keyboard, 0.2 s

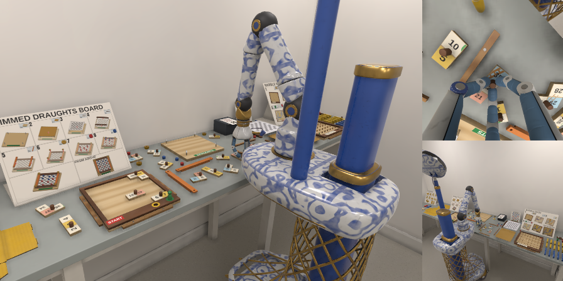R 166 517 1161, 5 100 1, -66 4 -75, 13, tips 0 -13 147, 13 7 147, -13 7 147. Base. Camera 542, 1 36 93, 100 -3 0

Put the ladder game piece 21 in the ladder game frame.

> x13 thumb 0 9 -5 index -10 -6 -7 middle 12 -6 -7
